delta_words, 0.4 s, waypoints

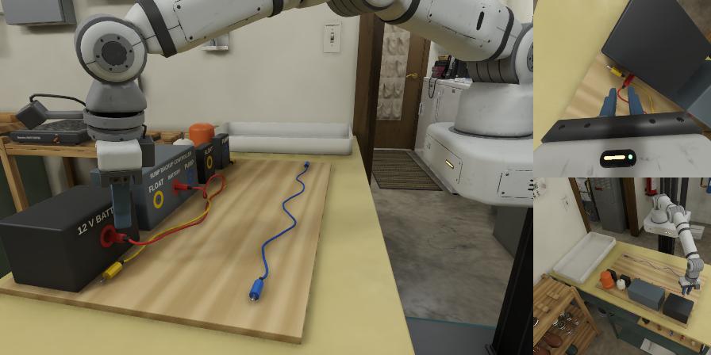R -212 201 429, -15 98 10, -44 -16 88, 20. Base. Camera 308, -1 33 94, 100 2 0

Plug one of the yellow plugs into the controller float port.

R down 17 near 10 tipaway 7 ccw 28 tipleft 2 B500500500
